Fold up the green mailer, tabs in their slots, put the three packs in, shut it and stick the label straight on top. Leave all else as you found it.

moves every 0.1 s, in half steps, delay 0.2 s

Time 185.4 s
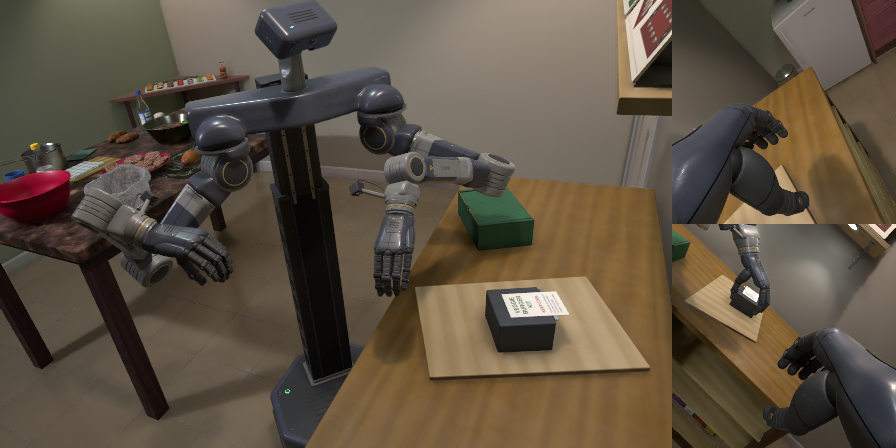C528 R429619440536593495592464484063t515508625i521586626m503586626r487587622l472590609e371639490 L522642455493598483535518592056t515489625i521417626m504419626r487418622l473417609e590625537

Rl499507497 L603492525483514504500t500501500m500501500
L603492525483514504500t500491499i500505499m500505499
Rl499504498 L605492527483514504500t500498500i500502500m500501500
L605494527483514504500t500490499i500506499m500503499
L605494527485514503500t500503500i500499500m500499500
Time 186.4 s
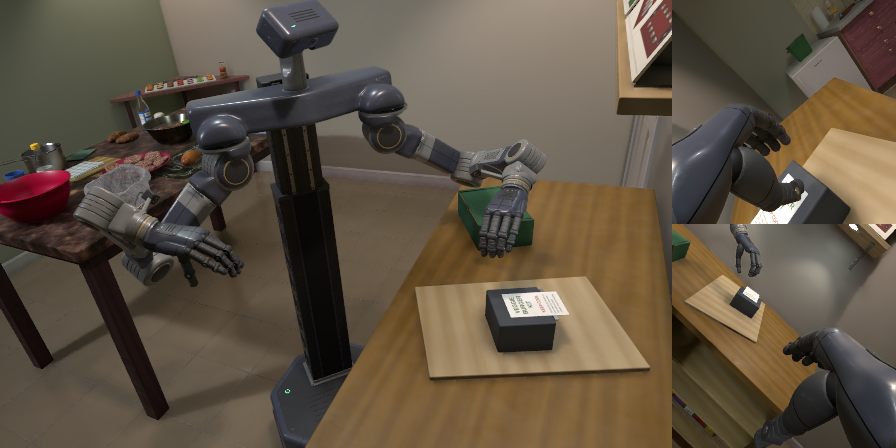C528 R429619440536593495592464484095t515492624i521601626m503601626r487602622l472600604e372640490 L578638468475587457553549570045t515483624i521423626m504423625r487422622l473420609e584638572

L591504518483514504500e517480473
L578518509481510505500
L564536498477506502500
L542562480473504501500
L523576469472502500500
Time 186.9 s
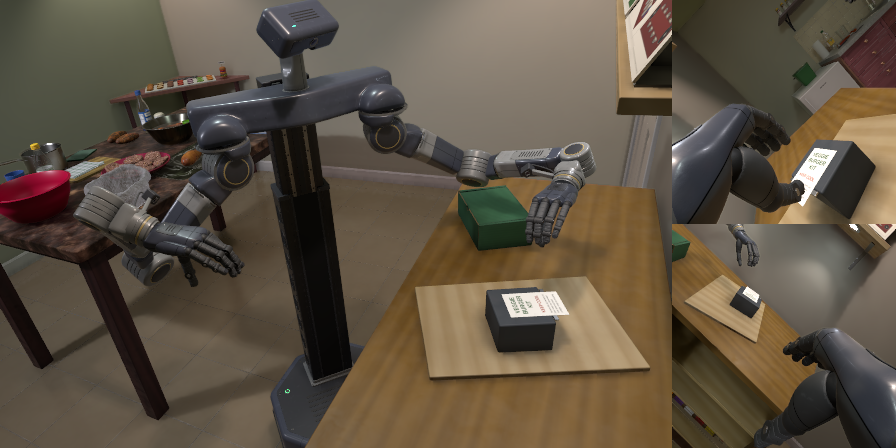C528 R429619440536593495592464484095t515492624i521601626m503601626r487602622l472600604e372639490 L600640471467578447557561555045t515483624i521423626m504423625r487422622l473420609e586636564

L508554478483500499500
hold
hold
hold
hold
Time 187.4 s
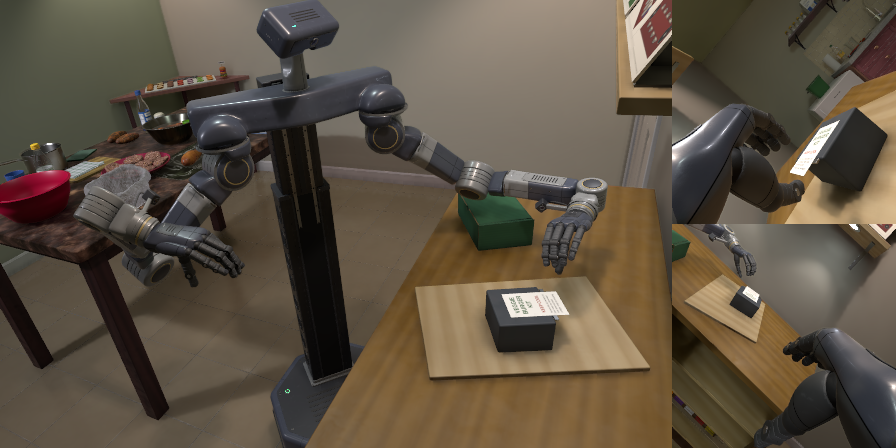C528 R429619440536593495592464484095t515492624i521601626m503601626r487602622l472600604e372639490 L604652466466569436557569544045t515483624i521423626m504423625r488422622l473420609e584640558

hold
L500498497
R497500500
hold
R499498502
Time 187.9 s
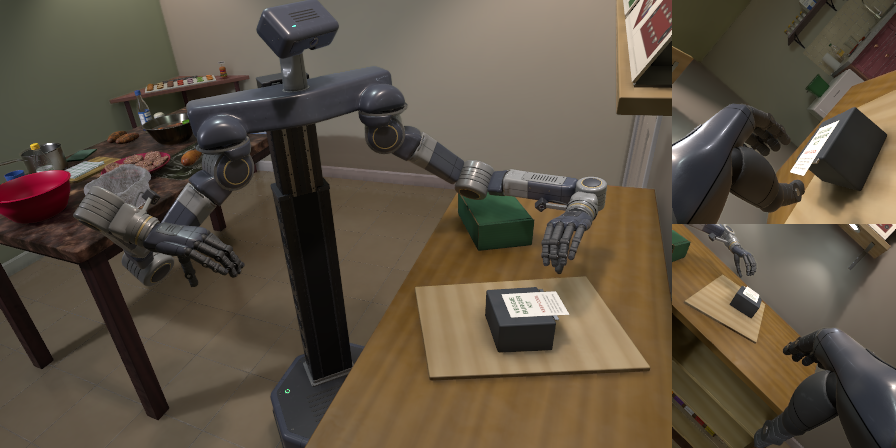C528 R429619440536593495592464484095t515492624i521601626m503601626r487602622l472600604e372639490 L604651465466569436558569544045t515483624i521423626m504423625r487422622l473420609e584640558

hold
hold
L492530491483500502500t500495500i500505500m500504500r500505500l499504500e489516491
L487556481467500502500
L486552473470500502500i500506500m500504500r500505500l500504500
L487528471480500499500t500496500i500506500m500504500r500505500l500505500
